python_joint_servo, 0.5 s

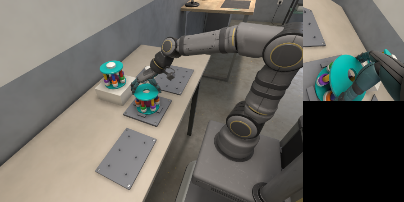R joints 16 -10 5 119 33 42 -55, 442 3 102, 2 -1 -100, 90 43 2, 81, tips 13 -17 100, 18 95 101, 3 95 103. Torso joints 435. Base. Camera 163 454 545, 36 -63 -68, -90 -44 -7
arm.servo_j([0.283, -0.168, 0.095, 2.082, 0.569, 0.739, -0.961])
arm.gripper.move(0.081)
arm.move_thumb(0.013, -0.017, 0.100)
arm.move_index(0.018, 0.095, 0.101)
arm.move_middle(0.003, 0.095, 0.103)
torso.move(0.435)
base.move(0.000, 0.000, 0.000)

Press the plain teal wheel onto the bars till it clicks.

arm.servo_j([0.283, -0.167, 0.096, 2.075, 0.560, 0.750, -0.952])
arm.move_thumb(0.014, -0.018, 0.100)
arm.move_index(0.019, 0.096, 0.101)
arm.move_middle(0.003, 0.096, 0.103)
